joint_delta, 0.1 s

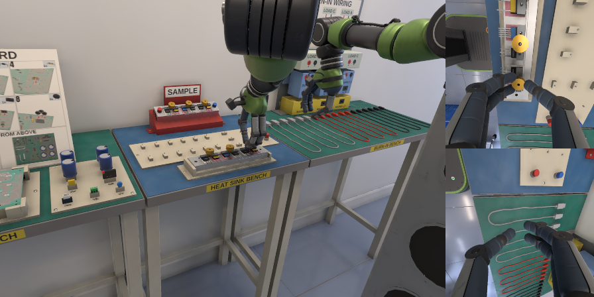R joints 4 -6 96 -7 -110 -10, 432 -263 119, 34 -4 -94, 94 10 33, 13, tips 0 -16 146, 12 15 147, -12 14 146. L joints -42 0 78 -32 -50 -127, 421 -23 58, -1 1 -100, 100 -6 -1, 12, tips 0 15 145, 12 -14 146, -12 -14 146. Torso joints 829. Base. Camera -191 427 392, 77 -46 -43, -48 -87 7

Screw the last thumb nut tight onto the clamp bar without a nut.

R500500500500500500501t500500500i500500499m500501500 L539477522679606184488t500495498i500501500m500501500 B500500500
